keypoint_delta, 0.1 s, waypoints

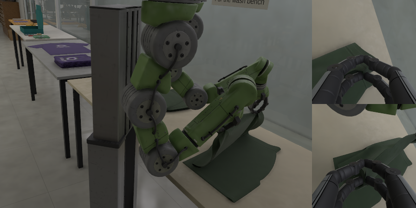R 275 435 909, 3 75 66, 92 -29 28, 0, tips 18 -4 146, 18 5 147, -18 8 145, -18 -8 145. L 511 483 1199, 21 90 38, 94 -30 19, 0, tips 18 4 147, 18 -5 147, -18 -8 145, -18 7 144. Base. Camera 1459, 2 38 93, 100 -6 0

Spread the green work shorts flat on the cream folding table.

R523529464496499500496500500t500533475i500454460m500457466r500541467 L530518456486494520486493521t500466475i500547459m500543467r500459468 B499501500
